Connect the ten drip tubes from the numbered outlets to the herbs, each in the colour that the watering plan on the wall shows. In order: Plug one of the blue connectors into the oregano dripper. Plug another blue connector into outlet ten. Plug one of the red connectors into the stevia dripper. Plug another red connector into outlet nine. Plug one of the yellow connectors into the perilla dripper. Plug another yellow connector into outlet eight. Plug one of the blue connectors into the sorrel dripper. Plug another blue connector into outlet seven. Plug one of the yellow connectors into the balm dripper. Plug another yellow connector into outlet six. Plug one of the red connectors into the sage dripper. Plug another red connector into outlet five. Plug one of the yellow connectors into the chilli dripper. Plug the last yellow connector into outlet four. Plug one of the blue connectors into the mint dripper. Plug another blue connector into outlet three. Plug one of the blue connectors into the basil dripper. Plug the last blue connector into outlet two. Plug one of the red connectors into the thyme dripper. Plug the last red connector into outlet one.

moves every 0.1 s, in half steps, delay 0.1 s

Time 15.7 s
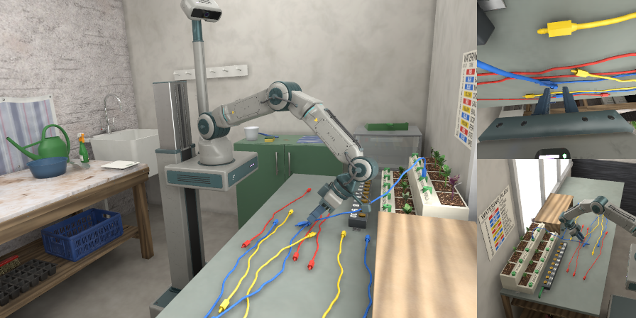C513 R554609484442576529455500411024e539512519

hold
R494500504498492492500
R488502508494484486500
R484500512492476478500
R486502514492472474500
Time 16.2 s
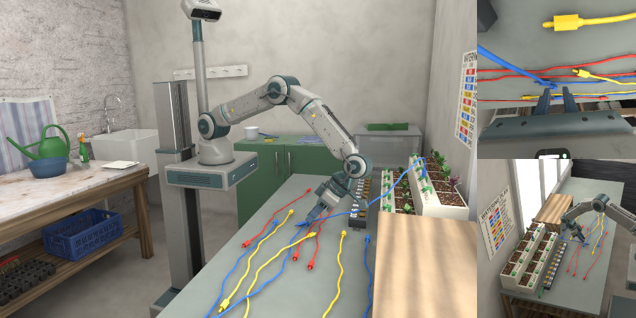C513 R552609485446581522462500407024e538507520

R484502514494472472500
R484504514494472474500
R486510512496476478500
R488516510496482482500
R492522506
